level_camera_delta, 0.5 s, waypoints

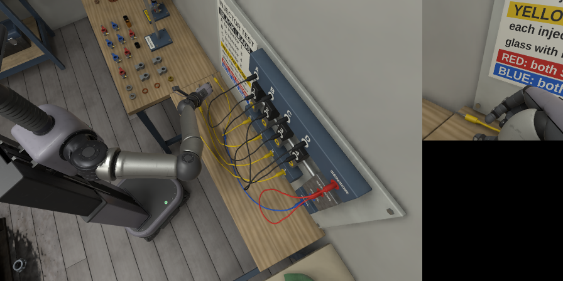R -113 931 653, -13 74 66, 87 -24 44, 9, tips 12 24 104, 13 55 105, 6 37 62, -8 34 55. Base. Camera 1819, -8 92 38, 100 8 0

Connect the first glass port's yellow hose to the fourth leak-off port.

R566534531496503528499t500500500i499500500m500500500r500500500
